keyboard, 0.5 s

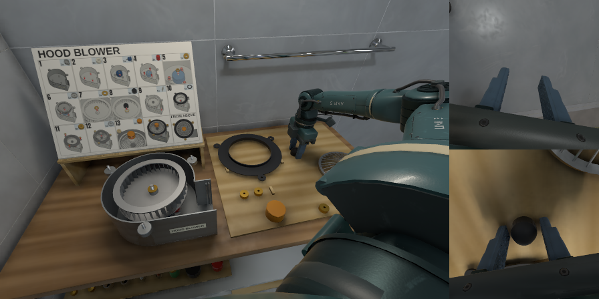R 265 490 576, -1 100 0, 18 0 -98, 42. L -179 917 -458, 34 90 -27, 2 -29 -96, 41. Base. Head -40 40. Camera 1313, 0 64 77, 100 0 0

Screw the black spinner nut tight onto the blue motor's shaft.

R> x22
